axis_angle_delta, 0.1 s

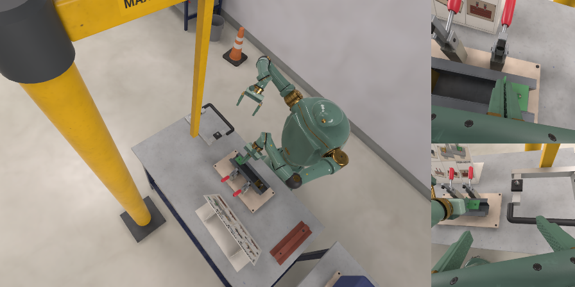R 451 -252 348, 57 34 -74, 51 -86 0, 106. L 548 -5 153, 61 16 -78, 26 -96 0, 1. Base. Camera 1128 437 1566, -29 -39 -88, -91 41 12

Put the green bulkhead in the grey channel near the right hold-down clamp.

right position: 0.0 0.0 0.0
left position: 0.0 0.1 -1.8; rotation: -0.32 -0.88 0.34 0.1; gripper: 0.0
base: 0.0 0.0 0.0
